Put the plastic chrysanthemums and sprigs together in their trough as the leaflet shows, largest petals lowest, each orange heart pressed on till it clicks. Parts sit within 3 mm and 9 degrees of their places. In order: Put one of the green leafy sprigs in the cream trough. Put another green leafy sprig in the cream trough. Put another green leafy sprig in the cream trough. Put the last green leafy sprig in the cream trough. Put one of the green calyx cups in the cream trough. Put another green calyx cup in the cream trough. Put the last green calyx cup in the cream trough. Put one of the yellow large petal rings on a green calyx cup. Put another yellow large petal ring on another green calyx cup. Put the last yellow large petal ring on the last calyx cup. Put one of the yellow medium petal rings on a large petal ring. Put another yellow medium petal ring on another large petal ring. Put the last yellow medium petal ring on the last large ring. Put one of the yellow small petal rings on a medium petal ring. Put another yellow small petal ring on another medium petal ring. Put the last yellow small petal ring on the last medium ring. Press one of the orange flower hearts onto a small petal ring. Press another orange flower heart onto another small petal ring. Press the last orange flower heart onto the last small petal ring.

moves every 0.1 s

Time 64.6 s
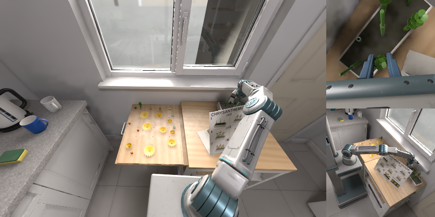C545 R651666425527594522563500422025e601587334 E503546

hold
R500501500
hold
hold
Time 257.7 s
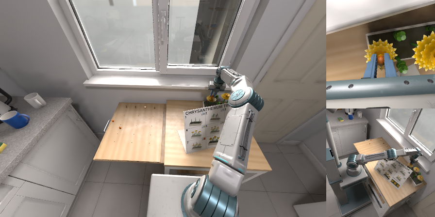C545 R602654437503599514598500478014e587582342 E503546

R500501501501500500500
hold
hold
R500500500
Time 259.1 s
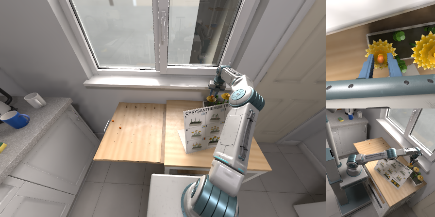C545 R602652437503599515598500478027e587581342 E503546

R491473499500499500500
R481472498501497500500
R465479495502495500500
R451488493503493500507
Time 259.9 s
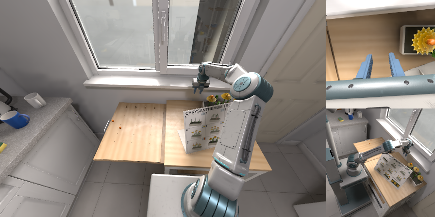C545 R568643433502597522600500495034e578563335 E503546

R435507492504490501500
R435508492504491500500
R435509492504491500500e478493503
R435509492504490501500e479496505
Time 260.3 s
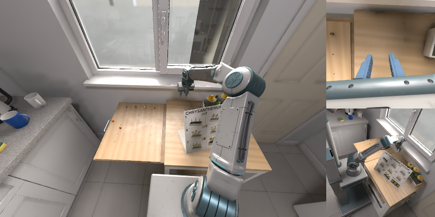C545 R537647429497596529599500511034e569557335 E503546

R435509493504490501500e477498506
R435509493504491501500
R434511492504491501500
R436511492504491501500
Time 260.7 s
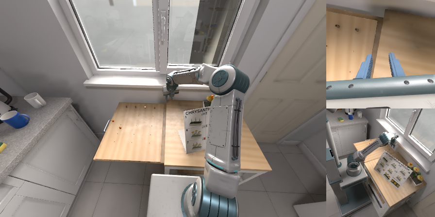C545 R510651426492594533597500524034e558557338 E503546

R435511492504490501500
R435511492504490501500e470507510
R435511492504491502500e470510510
R435511492504491502500
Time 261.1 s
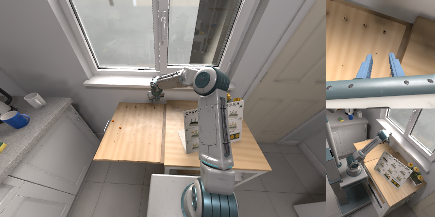C545 R486655423486592537593500536034e545560341 E503546

R435512492504491502500
R434512492503491502500
R435513492503490502500
R435513492504490502500e465520507
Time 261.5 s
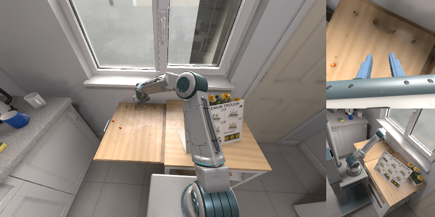C545 R455661419478590539587500550034e529566345 E503546

R435514492504491502500e464523506
R435514492504491503500e463525505
R435514492504491503500
R435514492504490503500
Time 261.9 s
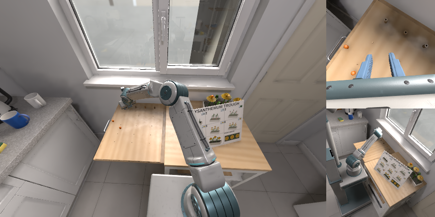C545 R427667415470587540580500561034e514576347 E503546

R435516491503490503500
R436518492503491503500
R438521492503492503500
R444525492503492503500
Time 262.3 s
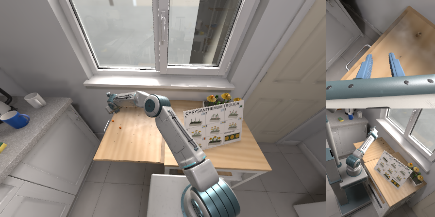C545 R401676411462584538571500570034e497593345 E503546

R458529495503494502500
R474531498502496502500
R488526499501498501500
R497519500
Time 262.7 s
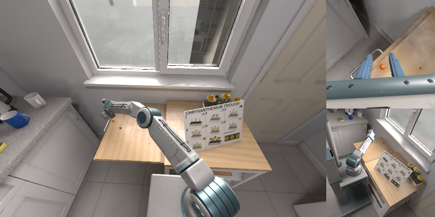C545 R392688410459583538567500574034e486609342 E503546

R500510501
hold
hold
hold
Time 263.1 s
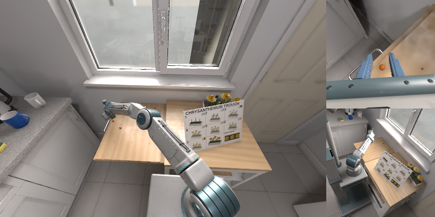C545 R392689410458583538568500574034e486611342 E503546

R504502497
R508505494e509490505
R508509495e508497506
R504513498e503505502
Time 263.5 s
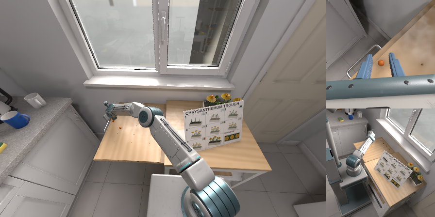C545 R394692408458582538568500574034e488609344 E503546

R501516499
R500513499
R501509499
R500505500
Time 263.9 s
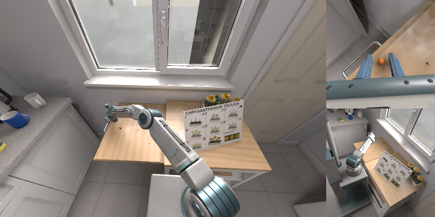C545 R394697408458583538567500574034e487612343 E503546

hold
hold
hold
R500500500500500500466
hold
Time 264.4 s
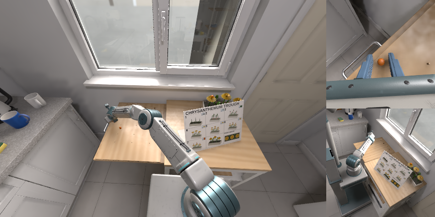C545 R394698408458583538568500574017e487613343 E503546

hold
hold
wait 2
R501490500
R503479500
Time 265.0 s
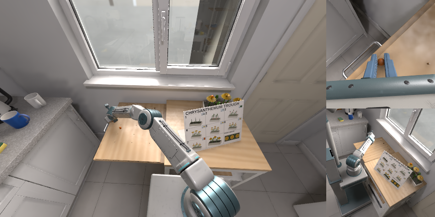C545 R394698408458583538567500574014e487612343 E503546

R512467502500503500500
R524464503499506500500
R540463506499509499500
R554466507498512498500e531448503
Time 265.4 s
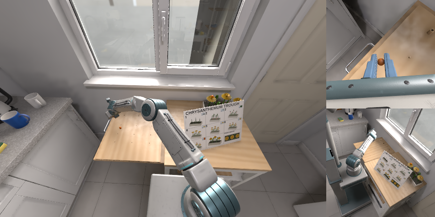C545 R403682409461583541573500569014e494594344 E503546

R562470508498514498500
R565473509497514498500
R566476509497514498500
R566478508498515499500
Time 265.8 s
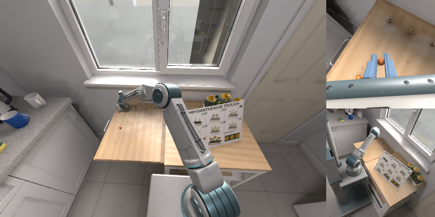C545 R429670413472585545585500553014e508574343 E503546

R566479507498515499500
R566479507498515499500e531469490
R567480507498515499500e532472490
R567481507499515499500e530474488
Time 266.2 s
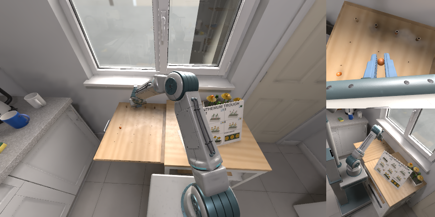C545 R456661416482586548594501533014e520560338 E503546

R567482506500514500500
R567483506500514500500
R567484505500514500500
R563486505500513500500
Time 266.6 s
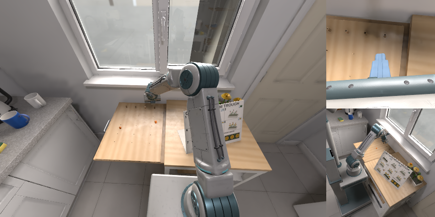C545 R484654419492586551599501514000e531550332 E503546

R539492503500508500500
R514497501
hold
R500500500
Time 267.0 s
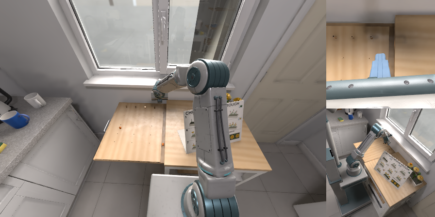C545 R495652420496586551600501507000e535547330 E503546

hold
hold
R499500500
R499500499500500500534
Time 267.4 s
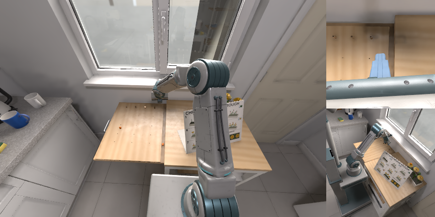C545 R495652420496586551600501507000e535547330 E503546

R501501496499503500500
R502503492499507500500
R502505486498511500500
R503507480497514500500
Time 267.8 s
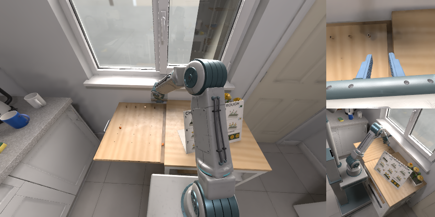C545 R495653417501587550600501498034e532546329 E503546

R504509476496518501500
R505510473495521501500
R504510471495522501500
R504511470495522501500
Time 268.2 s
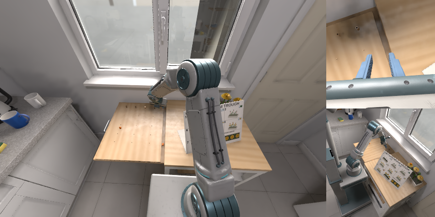C545 R497657406513590543595501470034e526545325 E503546

R504511470495522502500
R504511471495522503500
R503511471495522503500
R503511470495522503500
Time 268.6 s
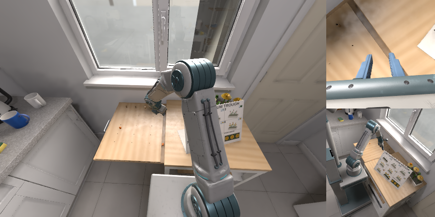C545 R499662393521593531581501441034e522544324 E503546

R503511470496521503500e499499499
R503510470496521504500e500499499
R503510471496522504500e499499498
R502510471497522504500e498499497
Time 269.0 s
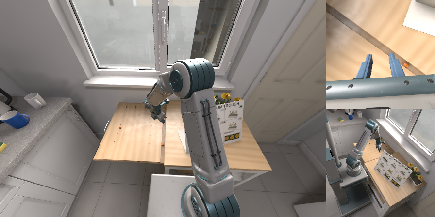C545 R500666381524595518558501419034e521544323 E503546

R502511471497522504500
R502511470497522505500
R501511471498522505500
R501512471499521505500
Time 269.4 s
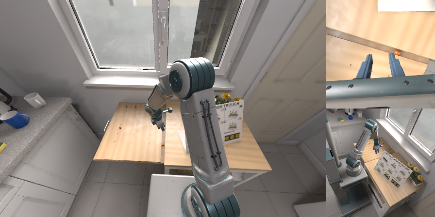C545 R501670369522597507529500404034e521543321 E503546

R501515471499521505500
R501518473499520505500
R500524478499517504500
R500529484499512503500
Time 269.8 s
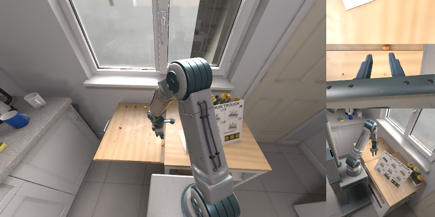C545 R501678358516599501501500400034e519544322 E503546

R501528492500507502500
R501522497500502501500
R500512500
hold
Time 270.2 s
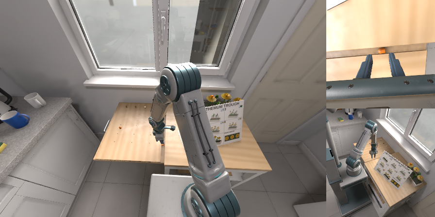C545 R501688355515599499495500400034e515549326 E503546

R500500500
hold
R500501500
R501504499500500503500
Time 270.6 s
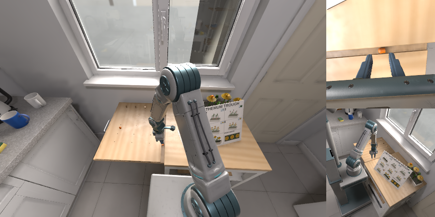C545 R501688355515599499496500400034e515549326 E503546

R502508499500500506500
R503512499501500508500
R502515498501500507500
R501515499500500504500
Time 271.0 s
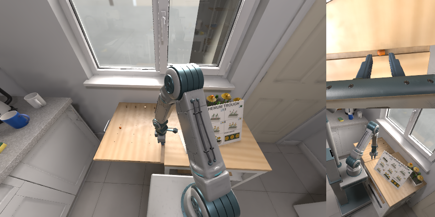C545 R502693355505600500496500400034e518551330 E503546

R500515500500500502500
R500513500
R500510500500500501500
R500506500
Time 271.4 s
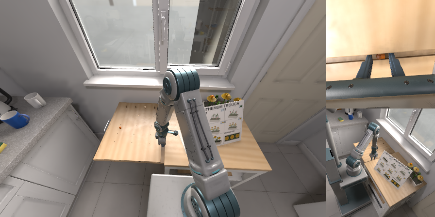C545 R502698355503600500496500400034e517555333 E503546

R500503500
R500501500
hold
hold
R500501500
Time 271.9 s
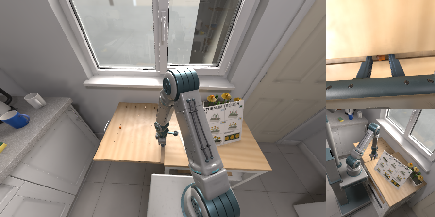C545 R502699355503600500496500400034e517555334 E503546

R501503499
R501504500
R501505500
R500506500
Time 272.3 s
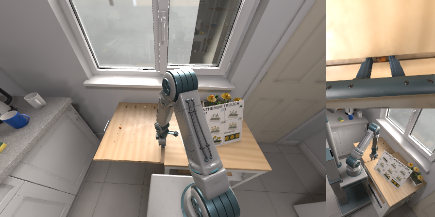C545 R502700355503600500496500400034e516557334 E503546

hold
R500502500
R500500500500500500466
hold
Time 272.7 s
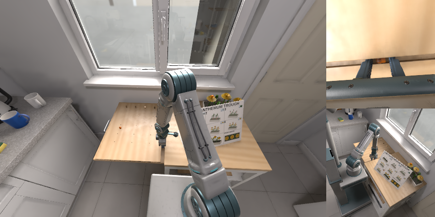C545 R502702355503600499496500400034e516558335 E503546

hold
hold
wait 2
R500496500
R500491500
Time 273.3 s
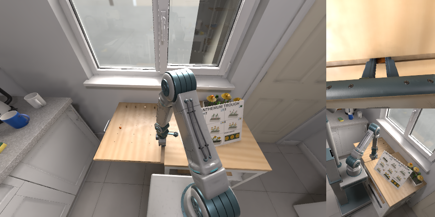C545 R502701355503600499496500400019e516557335 E503546

R501486500e509489494
R499484500e510488493
R492483500500499500500e507488491
R483483501500497500500e501491491
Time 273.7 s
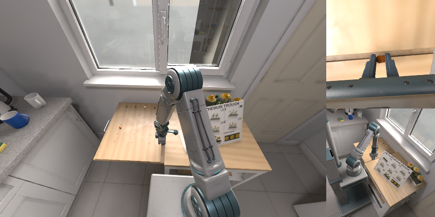C545 R501695355503600500496500400019e519553331 E503546

R470488503500495500500e492496494
R459493504500493500500e484503497
R451498504500491500500e479508499
R447499505500491500500e477511500
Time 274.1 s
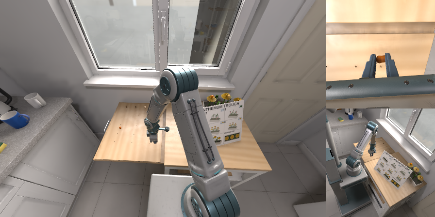C545 R488691356503600500504500400019e514553330 E503546

R448502505500491500500e476515502
R451505505500492500500e476517503
R460508504501493501500e479517504
R470510503501495501500
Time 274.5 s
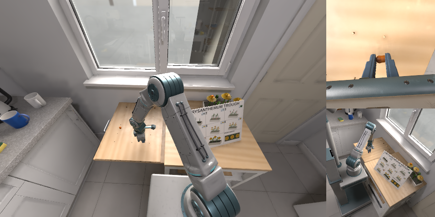C545 R465693358503600500517500402019e504560331 E503546

R483511502500497501500
R492512501500498500500
R498508500
hold
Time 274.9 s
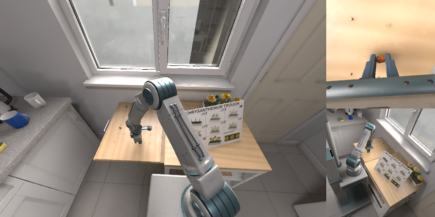C545 R460697358503600501521500402019e500564332 E503546

hold
hold
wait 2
R500501500
R500503500
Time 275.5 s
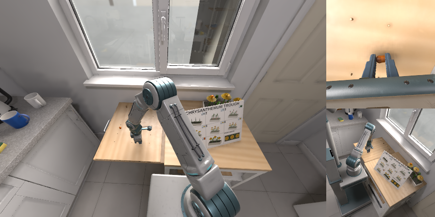C545 R460698358503600501521500402019e500564332 E503546

R500505501
R500505501500500500514
hold
hold
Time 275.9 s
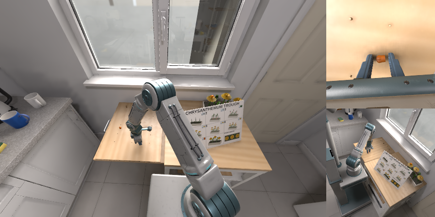C545 R460699358503600501521500402033e499565333 E503546

hold
hold
hold
R500490499
R500482499500499500500
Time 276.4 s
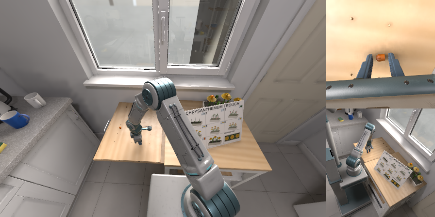C545 R460697358503600501521500402033e500564332 E503546

R500482500500495500500
R500489501500490500500
R500495501500484500500
R500497501500480500500
